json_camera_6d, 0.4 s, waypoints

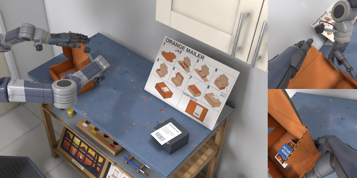R -241 -53 1801, -67 48 56, 50 -27 82, 92, tips 15 -7 125, 24 100 126, 6 100 126, -10 40 66, -21 39 60. L -302 -176 1734, 38 60 70, -89 46 8, 30, tips 56 -104 74, 27 -143 97, 4 -153 102, -18 -145 97, -39 -123 85. Base. Camera 2039, 0 -74 -68
{"right": {"position": [-0.241, -0.053, 1.801], "rotation": [-0.547, -0.835, 0.056, 0.498, -0.271, 0.823], "gripper": 0.092, "thumb": [0.015, -0.007, 0.125], "index": [0.024, 0.100, 0.126], "middle": [0.006, 0.100, 0.126], "ring": [-0.010, 0.040, 0.066], "little": [-0.021, 0.039, 0.060]}, "left": {"position": [-0.302, -0.176, 1.734], "rotation": [0.270, 0.654, -0.707, -0.886, 0.456, 0.083], "gripper": 0.030, "thumb": [0.056, -0.104, 0.074], "index": [0.027, -0.143, 0.097], "middle": [0.004, -0.153, 0.102], "ring": [-0.018, -0.145, 0.097], "little": [-0.039, -0.123, 0.085]}, "base": [0.000, 0.000, 0.000]}

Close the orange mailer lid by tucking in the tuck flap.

{"right": {"position": [-0.242, -0.053, 1.801], "rotation": [-0.547, -0.835, 0.056, 0.498, -0.271, 0.824], "gripper": 0.091, "thumb": [0.015, -0.007, 0.125], "index": [0.024, 0.100, 0.125], "middle": [0.006, 0.100, 0.126], "ring": [-0.010, 0.040, 0.066], "little": [-0.021, 0.039, 0.060]}, "left": {"position": [-0.310, -0.164, 1.737], "rotation": [0.270, 0.655, -0.705, -0.863, 0.489, 0.124], "gripper": 0.029, "thumb": [0.055, -0.104, 0.074], "index": [0.027, -0.144, 0.096], "middle": [0.005, -0.153, 0.102], "ring": [-0.017, -0.144, 0.098], "little": [-0.039, -0.123, 0.085]}, "base": [0.000, 0.000, 0.000]}
